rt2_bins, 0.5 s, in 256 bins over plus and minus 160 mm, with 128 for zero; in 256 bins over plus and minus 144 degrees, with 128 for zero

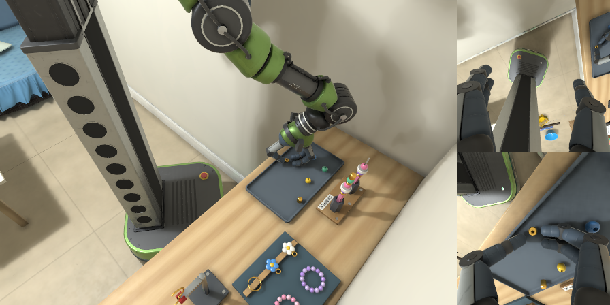R 421 -246 7, -8 0 -100, 99 -9 -8, 20, tips 0 -19 129, 12 18 131, -12 18 131. L 319 24 255, 2 -2 -100, 18 -98 2, 126, tips 0 75 145, 12 -74 147, -12 -74 147. Base. Camera 202 -733 669, 6 64 -77, 99 -13 -3

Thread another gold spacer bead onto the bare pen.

0 128 128 128 128 128 128 237 128 133 128 128 124 128 128 123 128 128 128 128 128 128 128 0 128 128 128 128 128 128 128 128 128 128 128 128
